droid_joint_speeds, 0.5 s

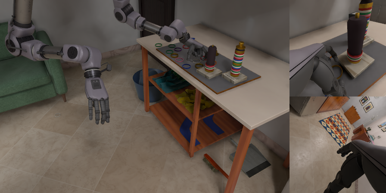R joints -28 12 126 158 72 -147, 299 -288 766, -8 -23 -97, 89 -46 3, 96, tips 15 -12 123, 26 105 124, 5 106 125, -16 106 122, -40 102 103. L joints -12 13 92 -6 -42 68, 442 371 719, 29 -31 -90, -66 -75 5, 33, tips 15 -14 110, 24 -79 111, 5 -44 71, -11 -41 63, -27 -39 57. Torso joints 468. Base. Camera 855 -779 1363, -45 66 -59, 84 54 -4

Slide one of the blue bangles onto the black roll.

[0.00, 0.00, 0.00, 0.00, 0.00, 0.00, 0.00, 0.000, 0.000, 0.000, 0.000, 0.000, 0.000, 0.000, 0.000, 0.000, 0.000, 0.000, 0.000, 0.000, 0.000, 0.000, -0.04, -0.26, 0.02, -0.63, -0.42, -0.17, 0.66, 0.000, 0.000, 0.000, 0.000, 0.000, 0.000, 0.000, 0.000, 0.003, 0.000, 0.001, 0.002, 0.000, 0.001, 0.003, 0.000, 0.000, 0.000, 0.000]
